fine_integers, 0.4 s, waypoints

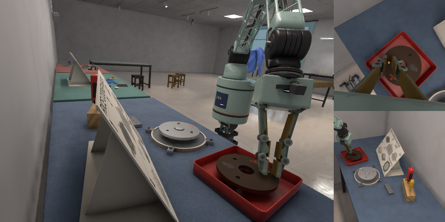R 742 781 66, 23 25 -94, 74 -67 0, 19. Camera 1217 1007 336, -49 -82 -30, -87 49 8
74175,78080,6551,-27117,-11963,-4765,1933

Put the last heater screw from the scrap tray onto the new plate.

74173,78080,6551,-27103,-11958,-4796,0
